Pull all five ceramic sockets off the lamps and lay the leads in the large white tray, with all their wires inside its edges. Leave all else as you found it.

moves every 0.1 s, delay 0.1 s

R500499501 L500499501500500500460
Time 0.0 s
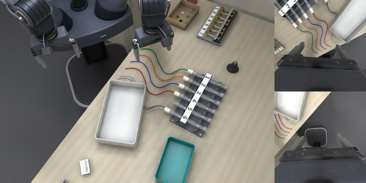C561 R424675381500600500406500466110e365599429 L505683390500600500406500466110e501604466

L501502492498496498460
L503507478495491496460
L504512467492487494460
L506514463491485493460
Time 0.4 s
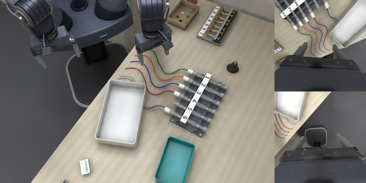C561 R425675381500600500406500466110e365599429 L506685384504600496409502459082e500604463

R499500501 L506515463491483493460
L506516463491483493470
L507517464491484493500
L507518465490484493500
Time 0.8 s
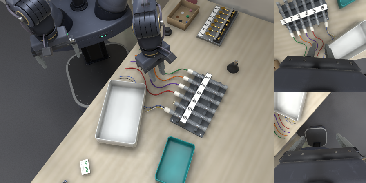C561 R424675381500600500406500466110e365599429 L509692369516598487421504438030e496609452

L508522466490483493500
L508524470490484493500
L508525476491485493500
L507523485493488494500
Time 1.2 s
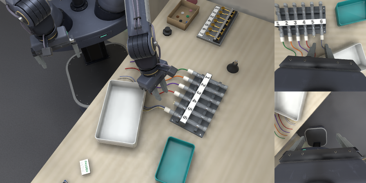C561 R424675381500600500406500466110e365599429 L513702354531593479440502420030e488617438

L505517492495492496500
L502508498497496498500
hold
L500499501
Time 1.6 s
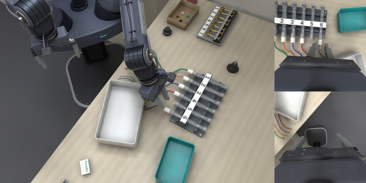C561 R424675381500600500406500466110e364599429 L514707352536591477447500415030e485619435

hold
L502506500
L504517499
L506524498
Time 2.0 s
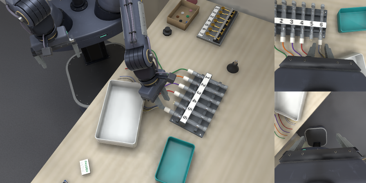C561 R424675381500600500406500466110e365599429 L515710351536591477447500415030e486621434

L506524497
L504520498
L502515499500500500500
L502510500
